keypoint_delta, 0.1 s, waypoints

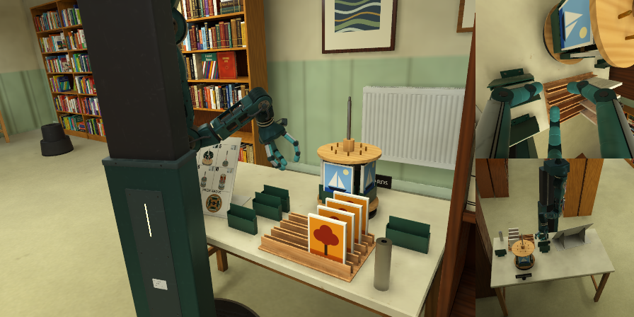R 137 415 1134, 43 89 -18, 23 -30 -93, 48, tips 0 -32 153, 28 16 153, -28 16 153. Base. Camera 1333, -3 32 95, 100 8 0

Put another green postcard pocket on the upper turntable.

R504510502462508528425534510t500499500i500500500m500500500 B501500500
